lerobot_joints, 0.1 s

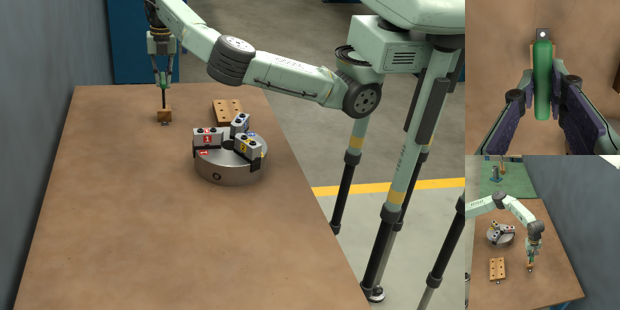R joints -13 108 85 82 73 97 19, 718 -280 956, 0 0 -100, -100 -1 0, 17. Torso joints 619. Base. Camera 745 1013 1544, -16 -82 -55, -99 16 5
{"j1.pos": -13.3, "j2.pos": 107.6, "j3.pos": 85.4, "j4.pos": 82.1, "j5.pos": 73.0, "j6.pos": 96.8, "j7.pos": 19.1, "grip.pos": 14, "t1.pos": 618.8, "forward.pos": 0.0, "left.pos": 0.0, "turn_left.pos": 0.0}

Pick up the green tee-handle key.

{"j1.pos": -12.4, "j2.pos": 110.4, "j3.pos": 83.5, "j4.pos": 78.8, "j5.pos": 71.0, "j6.pos": 99.9, "j7.pos": 20.4, "grip.pos": 0, "t1.pos": 618.9, "forward.pos": -0.1, "left.pos": -0.1, "turn_left.pos": 0.0}
